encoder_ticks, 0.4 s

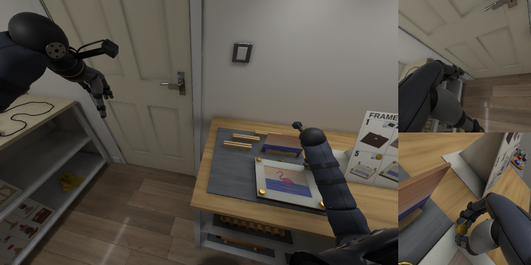R joints 1 38 23 106 -2 -113 75, 363 -594 47, 0 -1 -100, -20 -98 0, 15, tips 14 31 124, 24 61 125, 6 61 125, -10 43 56, -22 42 51. L joints 92 32 -63 93 61 -97 52, 610 142 341, 0 0 -100, -100 0 0, 96, tips 15 12 123, 21 -106 124, 4 -106 125, -13 -107 122, -28 -104 102. Torso joints 668. Base. Camera 131 -24 586, 72 -21 -66, -28 -96 0
2054,2479,2313,3256,2025,760,2901,15,14,31,124,24,61,125,6,61,125,-10,43,56,-22,42,51,3097,2417,1334,3102,2745,941,2635,96,15,12,123,21,-106,124,4,-106,125,-13,-107,122,-28,-104,102,668,0,0,2048

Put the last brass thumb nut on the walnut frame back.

1895,2506,2418,3332,2208,975,2659,29,14,23,124,24,69,125,7,70,125,-10,42,60,-21,40,53,3098,2417,1334,3103,2745,940,2635,96,15,12,123,21,-106,124,4,-106,125,-13,-107,122,-28,-104,102,667,0,0,2048
